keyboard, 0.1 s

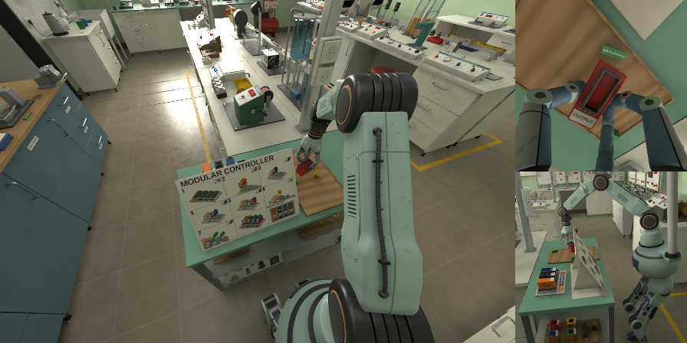R 225 622 566, -5 99 -9, -56 5 83, 27, tips 0 -32 147, 6 16 140, -5 16 139. Base. Camera 728, 0 77 64, 100 0 0

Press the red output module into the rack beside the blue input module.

> a11 w21 e8 x15
